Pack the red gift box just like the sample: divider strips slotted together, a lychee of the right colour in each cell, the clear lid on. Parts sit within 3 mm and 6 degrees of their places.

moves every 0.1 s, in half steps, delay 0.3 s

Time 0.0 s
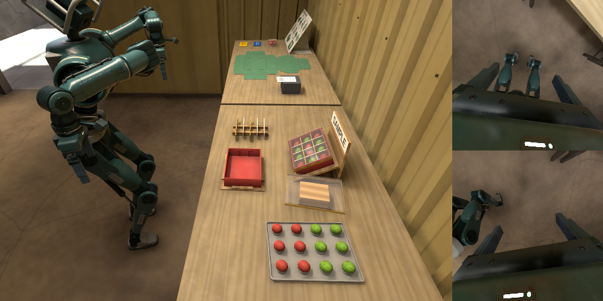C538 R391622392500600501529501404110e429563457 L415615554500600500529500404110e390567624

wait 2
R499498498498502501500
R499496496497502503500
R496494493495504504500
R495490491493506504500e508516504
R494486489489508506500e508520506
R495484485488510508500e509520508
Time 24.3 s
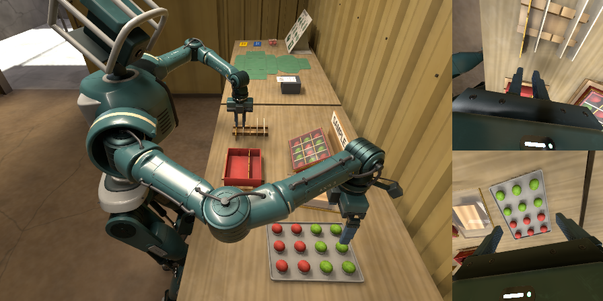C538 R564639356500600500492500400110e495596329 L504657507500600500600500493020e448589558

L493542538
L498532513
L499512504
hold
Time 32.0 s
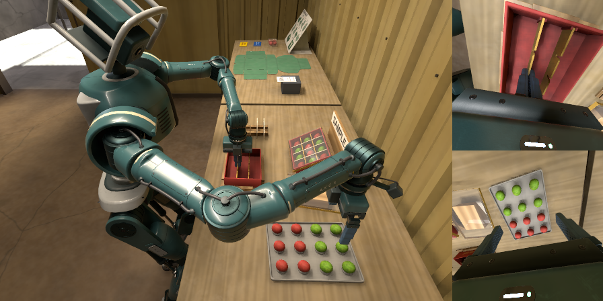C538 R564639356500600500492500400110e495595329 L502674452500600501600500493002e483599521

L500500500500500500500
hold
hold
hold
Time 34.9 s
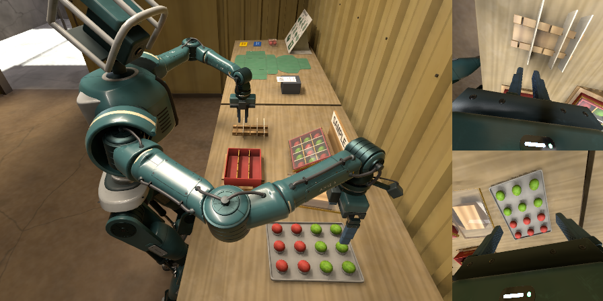C538 R564639356500600500492500400110e495595329 L509658516500600500600500493020e449589558

L502530512
L501512502
hold
hold
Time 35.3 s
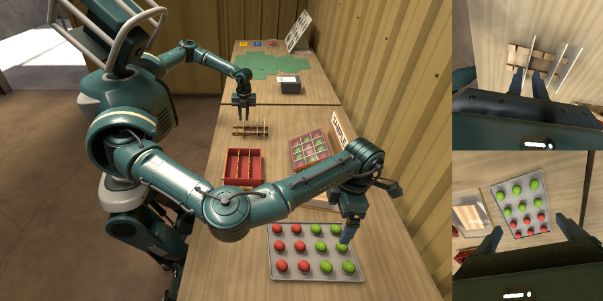C538 R564639356500600500492500400110e495595329 L510665525500600500600500493020e446592559

L500512500
L498526501
L498534501
L499536498
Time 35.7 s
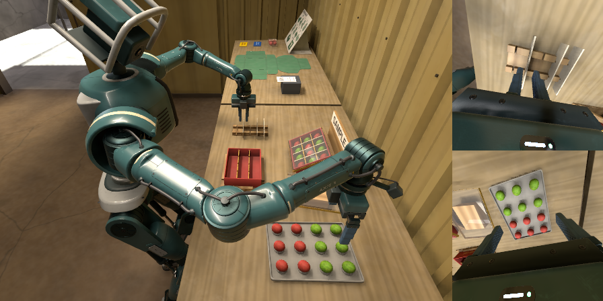C538 R564639356500600500492500400110e495595329 L510666525500600500600500493020e446592559

L499534498
L500528500
L500516500
hold
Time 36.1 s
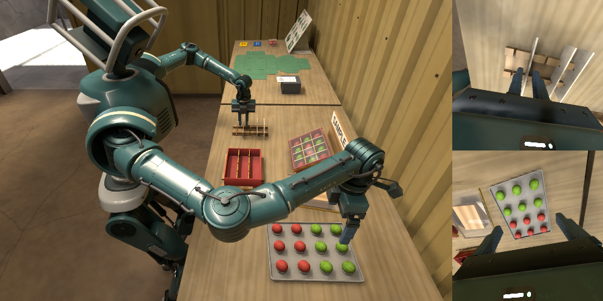C538 R564639356500600500492500400110e495595329 L510674525500600500600500493020e447595558

hold
L498500501500502500480
hold
hold
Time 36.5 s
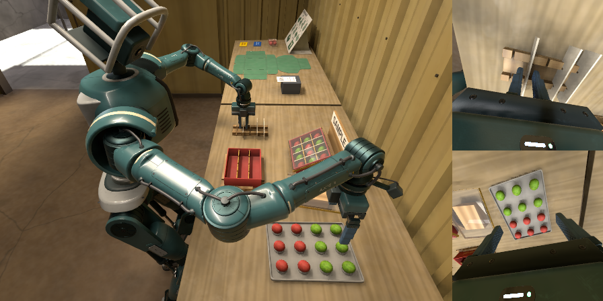C538 R564639356500600500492500400110e495595329 L510676525500600500600500493020e447596558

hold
hold
hold
hold
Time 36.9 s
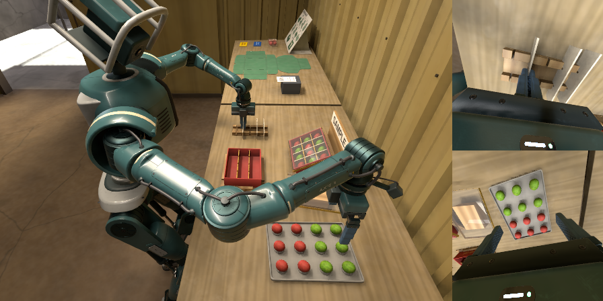C538 R564639356500600500492500400110e495595329 L510676525500600500600500492002e447596558

L500480500
L502458499
L503442495499510498500
L501440489498524501500
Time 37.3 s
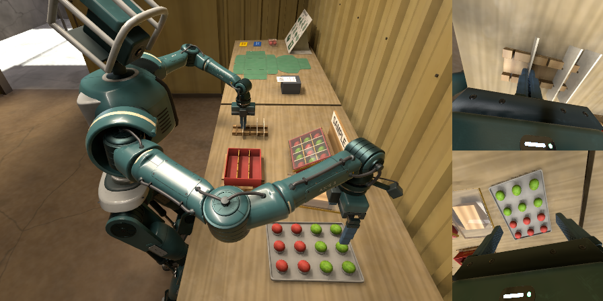C538 R564639356500600500492500400110e495595329 L510674525500600500600500492002e447596558

L500446479498532501500e503476501
L499456465498536501500e511478494
L498470448500536500500
L496482434501536502500
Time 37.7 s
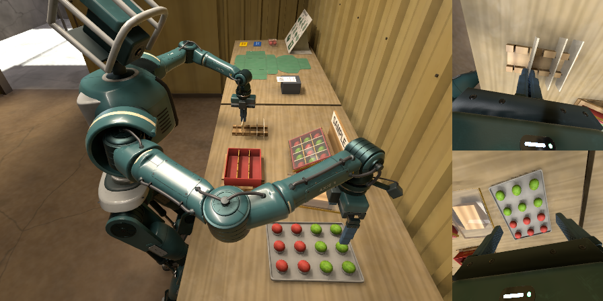C538 R564639356500600500492500400110e495595329 L510662523500600499597499478002e446591559

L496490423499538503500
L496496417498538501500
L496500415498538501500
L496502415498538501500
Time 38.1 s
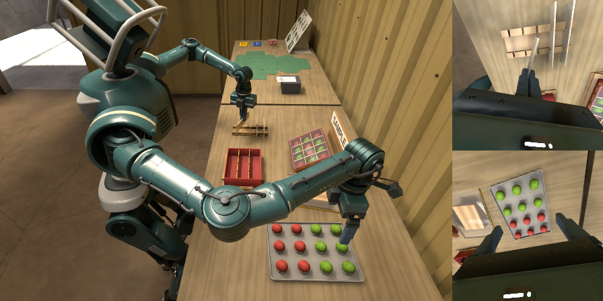C538 R564639356500600500492500400110e495595329 L509657510499600499588500452002e452589556

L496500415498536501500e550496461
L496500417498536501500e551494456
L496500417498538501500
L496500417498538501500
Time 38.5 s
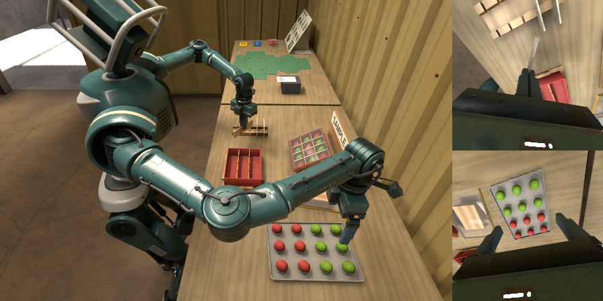C538 R564639356500600500492500400110e495595329 L509658491499600499571500429002e462589549

L496498415498538501500
L494500416499536503500
L496500417499536503500
L496500417500536500500
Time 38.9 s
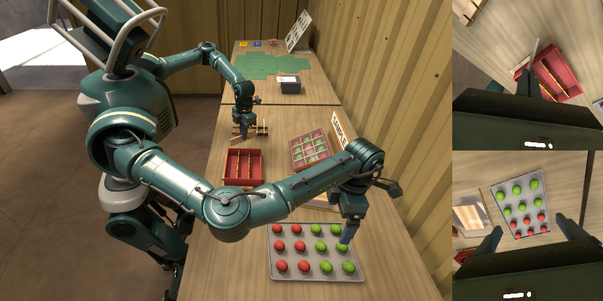C538 R564639356500600500492500400110e495595329 L508657473498600499548500412002e473589538

L496500417500538500500
L496502417498538501500
L497506425498536501500
L498512435500534500500
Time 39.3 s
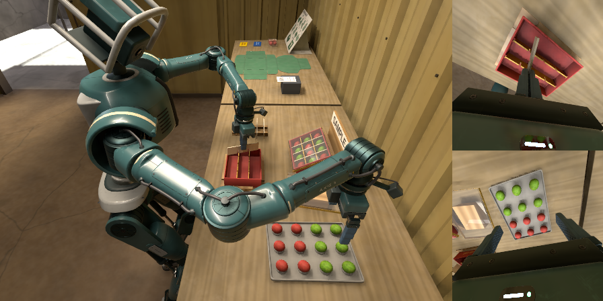C538 R564639356500600500492500400110e495595329 L507657455496600500522501402002e482591524

L499518456500528500500
L499522477500520500500
L499514492498510501500
hold
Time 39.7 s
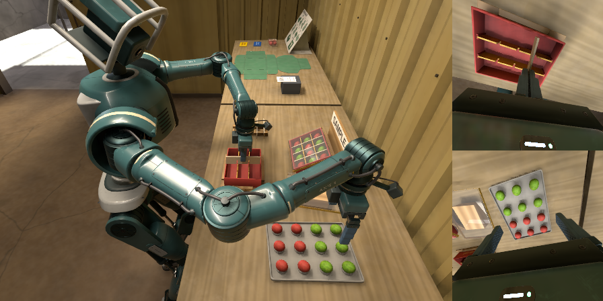C538 R564639356500600500492500400110e495595329 L507660442495600501497501400002e487593512

L500500500499500498500
hold
L500500500500500500500
hold
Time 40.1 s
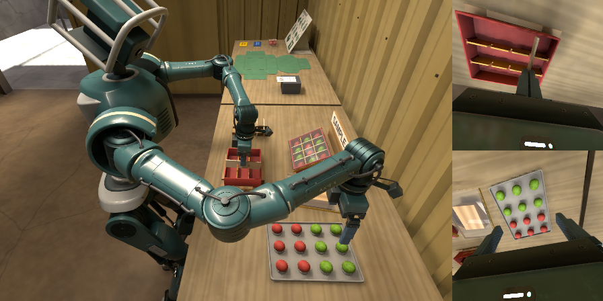C538 R564639356500600500492500400110e495595329 L507662441495600501493500400002e487594511

L500502500501500502500
L500502500501500504500
L500504500499500504500
L500504500
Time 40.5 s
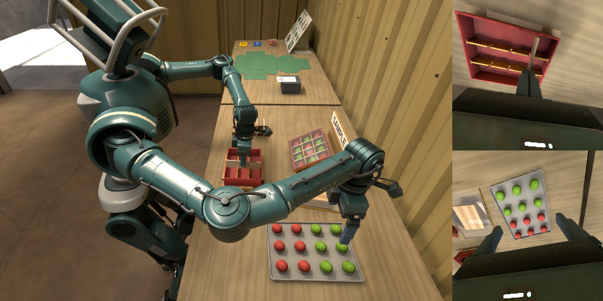C538 R564639356500600500492500400110e495595329 L507662441495600501493500400002e487594511

L500506500501500502500
L502510499
L504510499
L504510501
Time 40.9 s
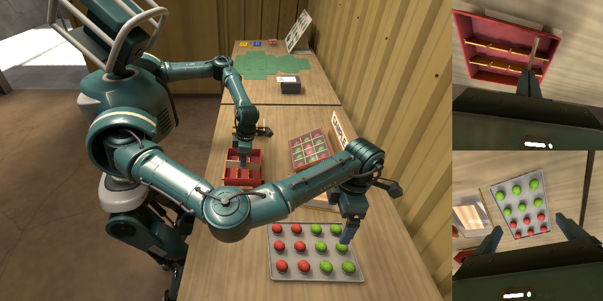C538 R564639356500600500492500400110e495595329 L507663441493600501493500400002e488595510

L503508501499500498500
L500506500499500496500
L498504501499500496500
L498504501501500496500
